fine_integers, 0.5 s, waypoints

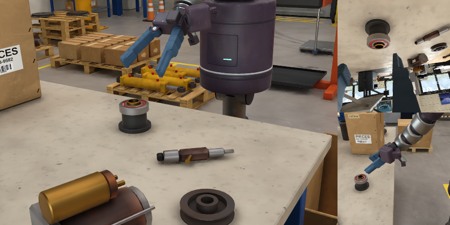R 652 56 153, 76 5 -65, -6 100 0, 105. Camera 1582 673 456, -79 -50 -36, -53 85 -2
65184,5578,15257,-719,22761,331,10520

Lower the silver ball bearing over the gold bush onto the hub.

64593,5575,15833,-725,22798,287,10520
